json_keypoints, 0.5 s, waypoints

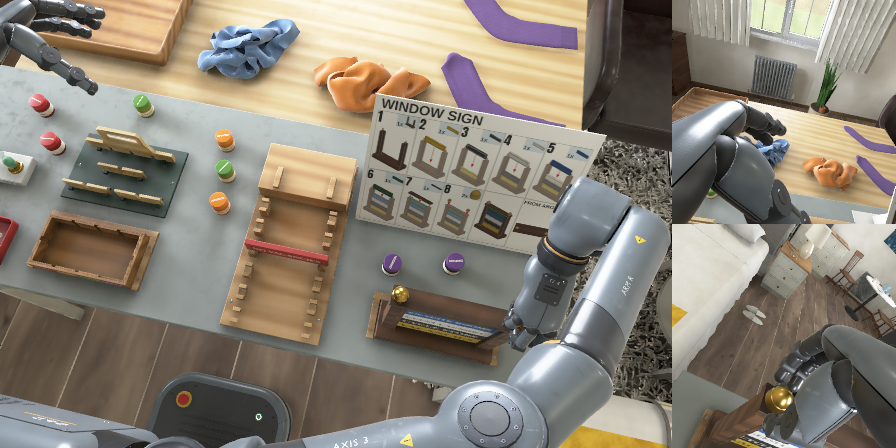R 398 -606 1080, -1 1 -100, -99 16 1, 34, tips 16 21 123, 26 72 124, 6 72 124, -13 40 67. L 577 80 1316, 24 -70 -67, -94 -35 3, 96, tips 17 13 122, 29 -106 123, 6 -107 125, -18 -107 121. Base. Camera 197 -344 1858, 35 8 -93, 21 -98 0
{"right": {"points": [399.1, -607.0, 1199.9, 424.8, -610.5, 1079.7, 371.3, -602.0, 1080.2], "thumb": [16.5, 21.1, 123.3], "index": [25.8, 71.6, 124.2], "middle": [5.6, 72.0, 124.0], "ring": [-13.1, 40.4, 66.7]}, "left": {"points": [548.3, 164.0, 1396.7, 522.6, 59.5, 1318.0, 631.4, 99.8, 1314.5], "thumb": [16.9, 12.6, 122.0], "index": [29.1, -106.0, 123.5], "middle": [5.6, -106.9, 124.6], "ring": [-18.0, -107.0, 121.0]}, "base": [0.0, 0.0, 0.000]}

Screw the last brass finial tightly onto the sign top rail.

{"right": {"points": [400.2, -605.9, 1201.3, 415.6, -585.3, 1081.0, 381.6, -627.4, 1081.6], "thumb": [16.5, 20.4, 123.3], "index": [25.3, 71.7, 124.2], "middle": [5.6, 72.1, 124.0], "ring": [-13.3, 40.4, 66.8]}, "left": {"points": [547.4, 164.3, 1397.1, 521.8, 59.8, 1318.4, 630.5, 100.1, 1315.0]}}
